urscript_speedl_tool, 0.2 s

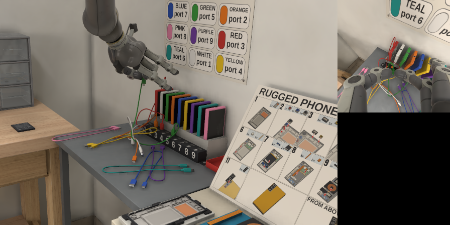R -71 250 1222, 39 70 60, 88 -9 -47, 4, tips 0 -16 159, 30 101 174, 0 11 161, -30 96 176. Base. Camera 473, 1 29 96, 100 -4 0

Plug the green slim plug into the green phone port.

speedl(in_tool([0.068, 0.038, 0.045, -0.45, 0.29, 0.45]), a=5)
rq_move(255)
set_thumb([0.000, 0.000, 0.000])
set_index([0.000, 0.000, 0.000])
set_middle([0.000, 0.000, 0.000])
set_ring([0.000, 0.000, 0.000])
set_base([0.000, 0.000, 0.00])
